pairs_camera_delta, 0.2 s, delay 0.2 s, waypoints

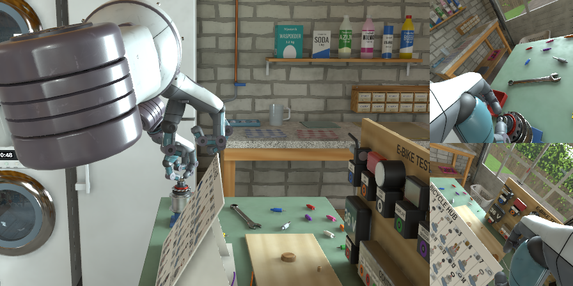R -35 26 990, -1 98 20, 93 -7 37, 25, tips 24 26 133, 25 90 135, 9 54 93. L -106 113 1588, 0 98 19, -63 14 -76, 7, tips 25 -39 133, 26 -78 135, 9 -54 92. Base. Camera 584, 1 -98 -21

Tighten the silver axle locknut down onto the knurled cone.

R: position x=+1 y=+1 z=+1 rotation rx=+0.1 ry=+0.0 rz=+0.1 grip=+1 thumb thumb_x=+0 thumb_y=+0 thumb_z=+0 index index_x=+0 index_y=+0 index_z=+0 middle middle_x=+0 middle_y=+0 middle_z=+0 | L: position x=+1 y=+0 z=-1 rotation rx=+1.4 ry=-49.7 rz=-9.5 grip=+1 thumb thumb_x=+0 thumb_y=+0 thumb_z=+0 index index_x=+0 index_y=+0 index_z=+0 middle middle_x=+0 middle_y=+0 middle_z=-2 | base forward=+0 left=+0 turn_left=+0.0
